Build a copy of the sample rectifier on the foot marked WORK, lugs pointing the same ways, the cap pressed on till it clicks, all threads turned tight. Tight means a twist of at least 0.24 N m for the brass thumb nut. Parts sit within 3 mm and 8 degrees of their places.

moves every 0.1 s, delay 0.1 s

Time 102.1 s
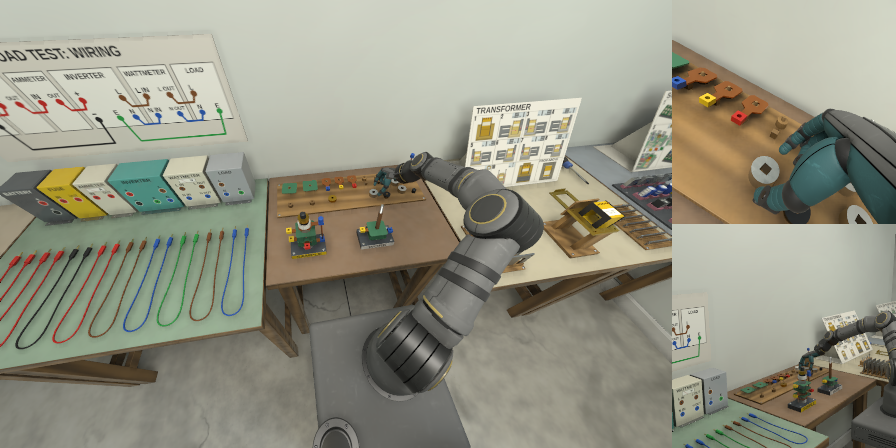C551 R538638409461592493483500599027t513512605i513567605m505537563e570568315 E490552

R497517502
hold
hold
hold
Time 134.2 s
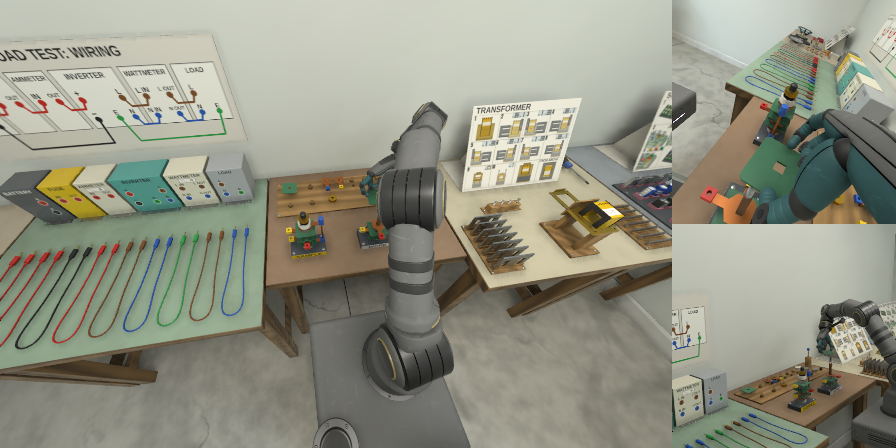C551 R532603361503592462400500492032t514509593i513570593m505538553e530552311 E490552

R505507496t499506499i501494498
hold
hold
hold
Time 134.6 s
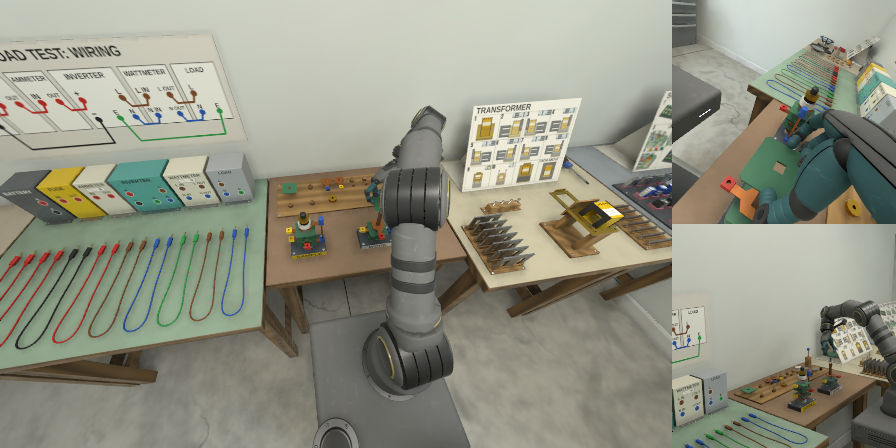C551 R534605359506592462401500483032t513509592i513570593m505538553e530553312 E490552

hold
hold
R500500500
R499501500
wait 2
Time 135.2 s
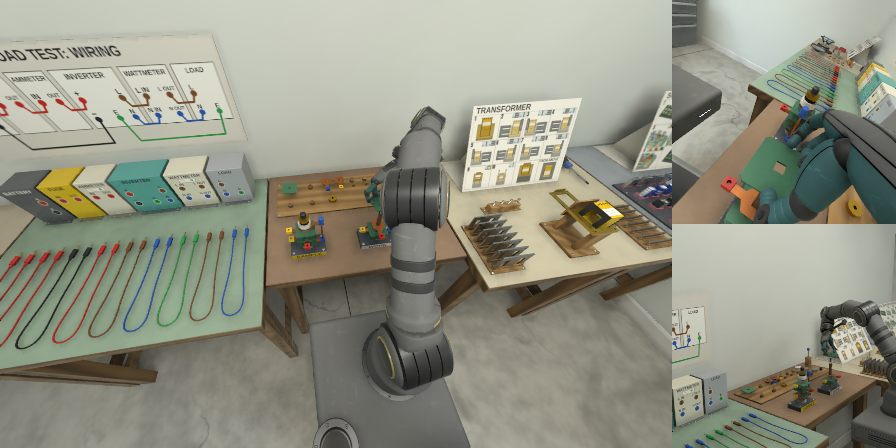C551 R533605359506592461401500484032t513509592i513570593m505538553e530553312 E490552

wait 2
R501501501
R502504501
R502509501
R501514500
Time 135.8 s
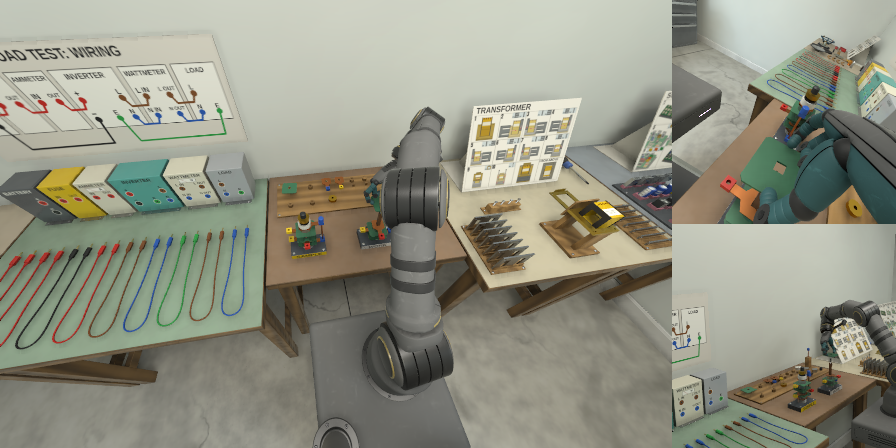C551 R534606359506592462401500483032t513509592i513570593m505538553e530553312 E490552

R501517500
R500519500
R501520500
R500520500
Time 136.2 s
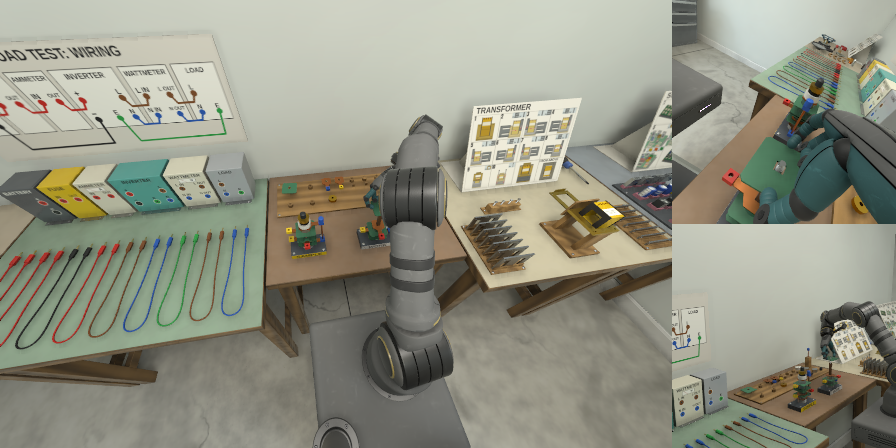C551 R534612359506592462401500484032t513509592i513570593m505538553e530554313 E490552

R500521500
R500523500
R501527500
R501530500
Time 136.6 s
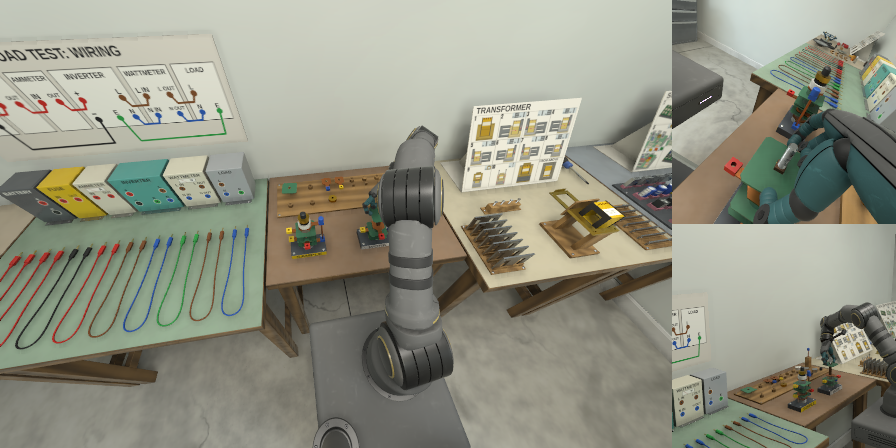C551 R534619359506592461401500483032t513509592i513570593m505538553e530555315 E490552

R501528500
R500523500
R500514500
hold
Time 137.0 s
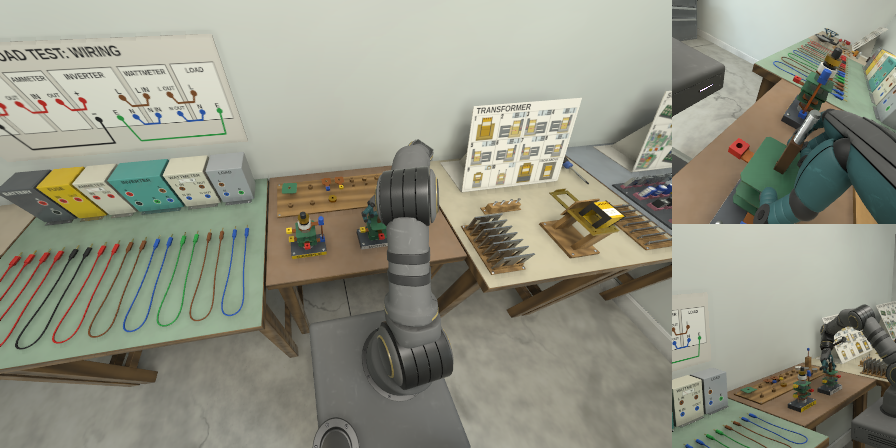C551 R534628359506592461401500484032t513509592i513570593m505538553e529557317 E490552

R500502500t501506500
hold
hold
hold
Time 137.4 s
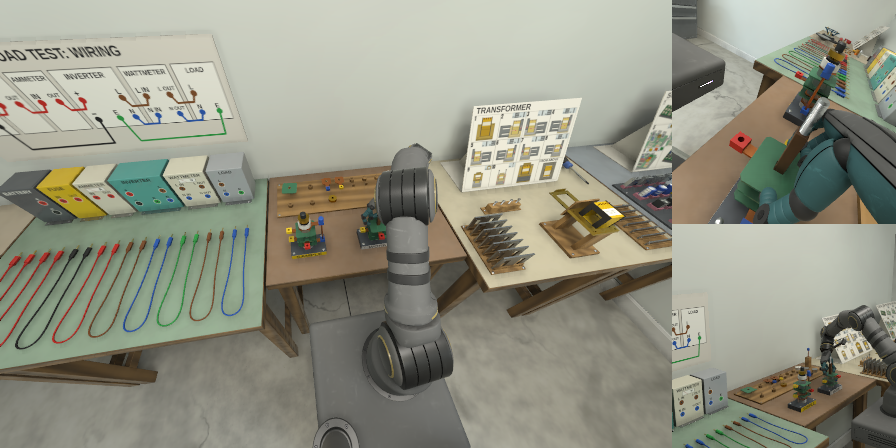C551 R534629359506592462401500484032t513509593i513570593m505538553e529558317 E490552

R501495500
R501489500
R500485500
R500483500
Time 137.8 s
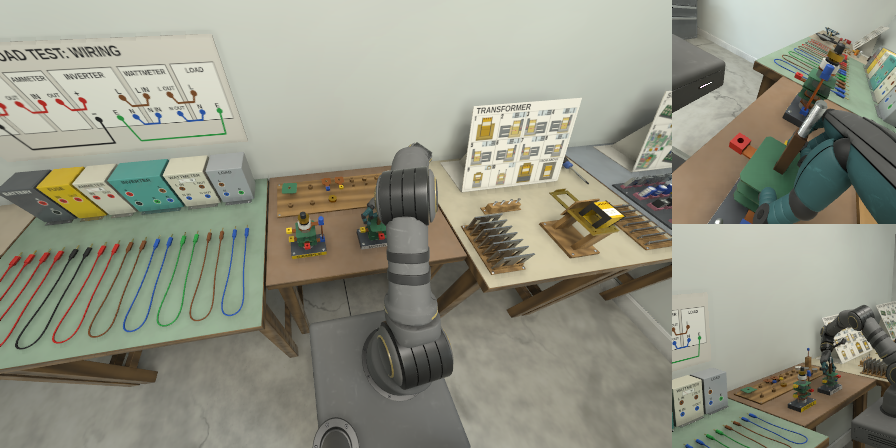C551 R534627359506592462401500484032t513509593i513570593m505538553e530557317 E490552

R500482500
R501482500
R501482500
R501483500e498497496
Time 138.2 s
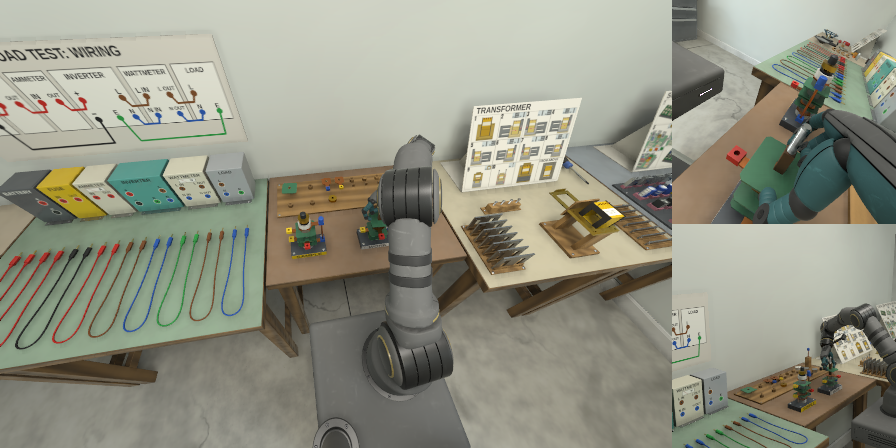C551 R534622359506592462401500484032t513509593i513570593m505538553e530555315 E490552

R500482500
R500482500
R500480500500501500500
R500478500
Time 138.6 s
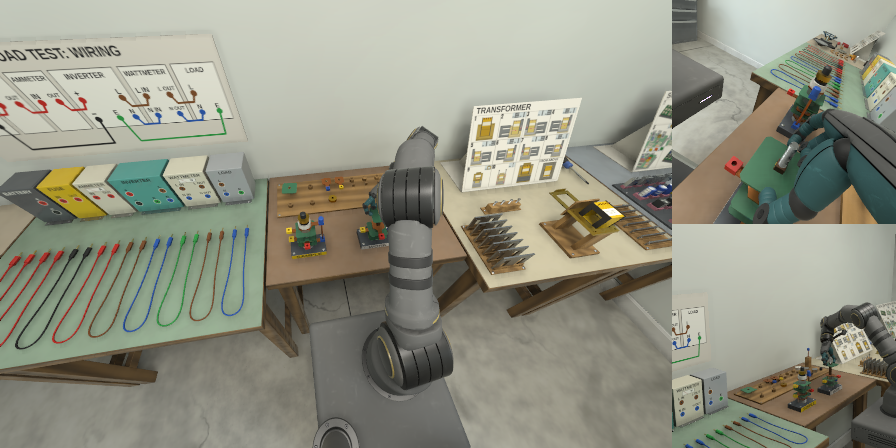C551 R534616359506592462401500484032t513509593i513570593m505538553e530554313 E490552

R500472501
R499468502500502500500
R493471506500508500500
R486479511500515500500
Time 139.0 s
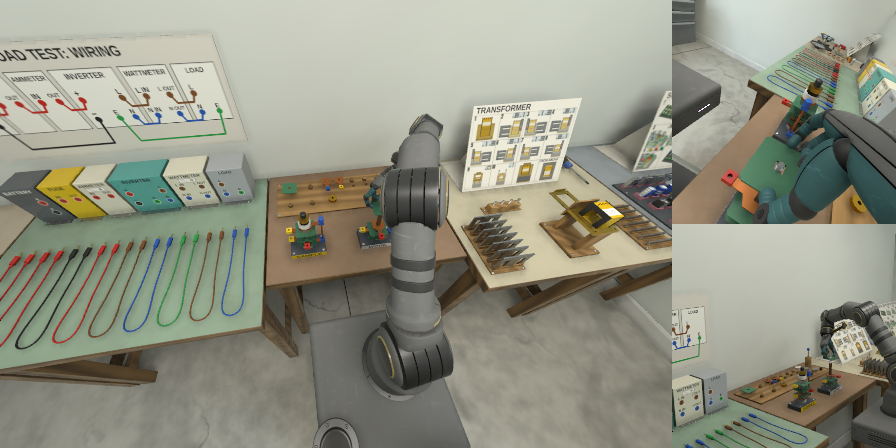C551 R533607360506592462401500485032t513509593i513570593m505538553e531552311 E490552

R479489515500521500500
R476497517500524500500
R474503518500525501500
R474507519500525501500
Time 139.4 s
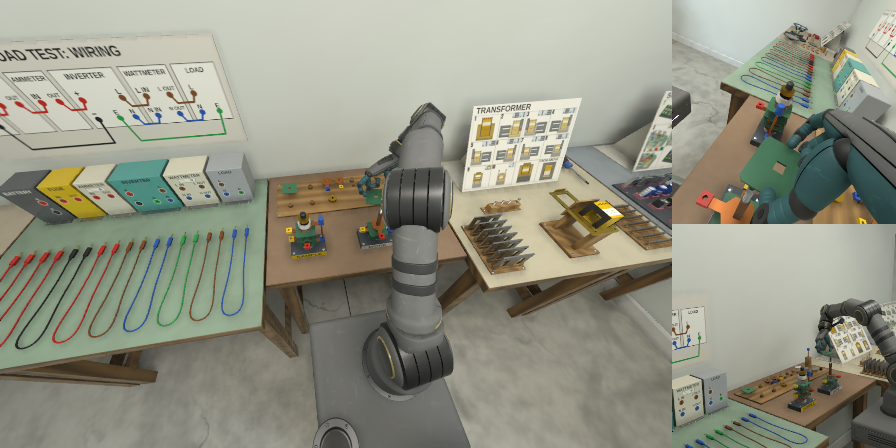C551 R526603364498592461400501508032t513509593i513570593m505538553e530551309 E490552

R473509520500525501500
R472511521500525500500e490497494
R471512521500525500500
R471514522500524500500
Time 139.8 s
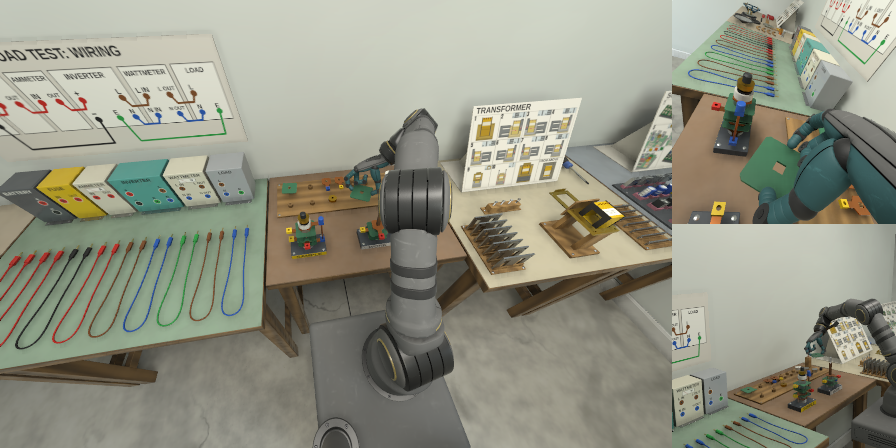C551 R517606371486592463407500536032t513509593i513570593m505538553e527550307 E490552

R470516522501524500500
R470517522501524500500
R469518522501525500500
R468520522500525500500
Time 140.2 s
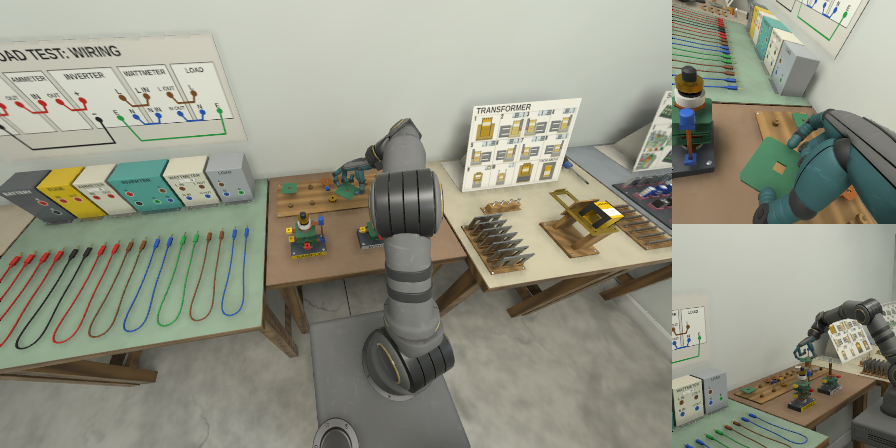C551 R506612378477592468420500560032t513509593i513570593m505538553e524549305 E490552

R468522523500525500500
R467524524500525500500
R467526524501525500500
R466528524501524500500
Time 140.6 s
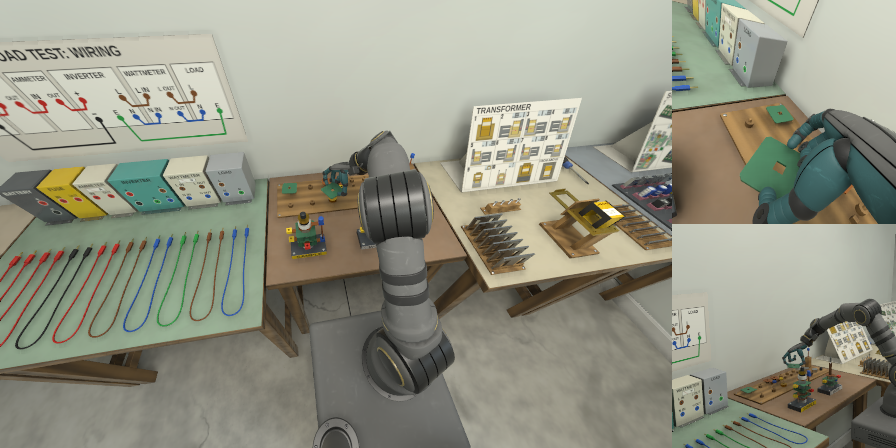C551 R496619386469592476440501580032t513509593i513570593m505538553e519550305 E490552

R467530523501524500500e477510503
R468532522501524500500
R473533519501523500500
R478532515500520500500
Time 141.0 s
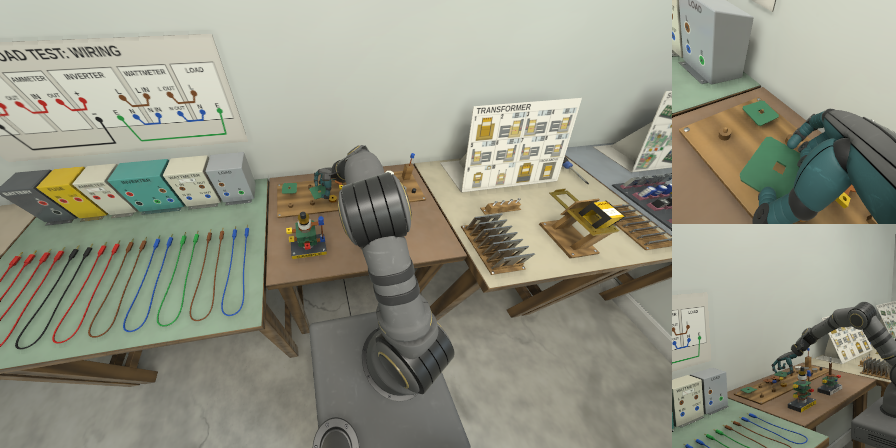C551 R484629394464592486464500593032t513509593i513570593m505538553e512554307 E490552

R485529510500516500500
R491523507500512500500
R496515503
R499507501501504500500
